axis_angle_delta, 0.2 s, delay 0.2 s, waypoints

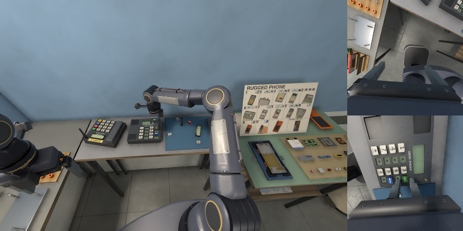R 586 -125 67, 0 0 -100, 95 -32 0, 25. L 300 232 289, 0 0 -100, 0 -100 0, 110. Base. Camera 48 -28 703, 65 -25 -72, -35 -93 0

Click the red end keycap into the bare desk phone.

right position: -0.3 -8.7 6.7; rotation: 0.00 -0.01 -1.00 17.3
left position: 0.0 0.0 0.0; rotation: 0.29 -0.96 0.02 0.1
base: 0.0 0.0 0.0
